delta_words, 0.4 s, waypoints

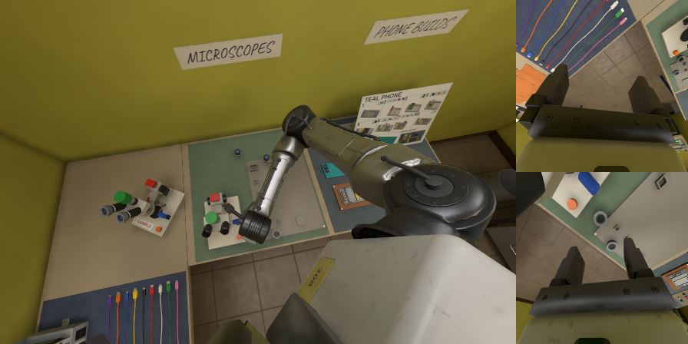R -15 701 60, -4 100 8, 41 -6 91, 62. L -367 503 -237, 0 100 0, 64 0 77, 94. Base. Head -50 69. Camera 1645, 0 93 36, 100 0 0

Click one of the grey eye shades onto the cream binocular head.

R left 3 down 159 away 3 tipaway 1 ccw 12 tipleft 1 L right 0 E500500
